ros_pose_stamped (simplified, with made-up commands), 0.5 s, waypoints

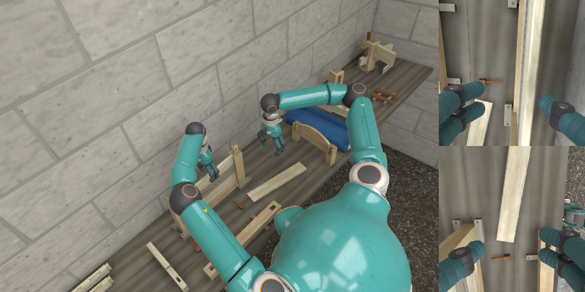R 437 -254 273, 0 1 -100, -100 -1 0, 54, tips 0 -36 145, 12 35 147, -12 35 147. L 552 5 255, -2 0 -100, 100 -1 -2, 54, tips 0 36 146, 12 -35 147, -12 -35 147. Base. Camera -148 396 1219, 58 -39 -72, -67 -73 -14
right_pose: {position: {x: 0.4367, y: -0.2540, z: 0.2725}, orientation: {x: -0.710, y: 0.704, z: 0.002, w: 0.005}}
right_gripper: {position: 0.0536}
right_thumb: {thumb_x: 0.0000, thumb_y: -0.0359, thumb_z: 0.1454}
right_index: {index_x: 0.0115, index_y: 0.0349, index_z: 0.1468}
right_middle: {middle_x: -0.0115, middle_y: 0.0347, middle_z: 0.1468}
left_pose: {position: {x: 0.5522, y: 0.0046, z: 0.2552}, orientation: {x: -0.710, y: -0.704, z: 0.005, w: 0.006}}
left_gripper: {position: 0.0536}
left_thumb: {thumb_x: 0.0000, thumb_y: 0.0359, thumb_z: 0.1456}
left_index: {index_x: 0.0115, index_y: -0.0349, index_z: 0.1467}
left_middle: {middle_x: -0.0115, middle_y: -0.0348, middle_z: 0.1468}
base: {forward: 0.0000, left: 0.0000, turn_left: 0.000}

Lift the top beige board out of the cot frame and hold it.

right_pose: {position: {x: 0.4368, y: -0.2537, z: 0.2724}, orientation: {x: -0.706, y: 0.708, z: 0.003, w: 0.002}}
right_gripper: {position: 0.0543}
right_thumb: {thumb_x: 0.0000, thumb_y: -0.0363, thumb_z: 0.1455}
right_index: {index_x: 0.0115, index_y: 0.0352, index_z: 0.1468}
right_middle: {middle_x: -0.0115, middle_y: 0.0351, middle_z: 0.1469}
left_pose: {position: {x: 0.5758, y: 0.0020, z: 0.1991}, orientation: {x: -0.709, y: -0.705, z: 0.001, w: 0.000}}
left_gripper: {position: 0.0541}
left_thumb: {thumb_x: 0.0000, thumb_y: 0.0362, thumb_z: 0.1457}
left_index: {index_x: 0.0115, index_y: -0.0353, index_z: 0.1467}
left_middle: {middle_x: -0.0115, middle_y: -0.0351, middle_z: 0.1468}
base: {forward: -0.0004, left: 0.0003, turn_left: 0.000}
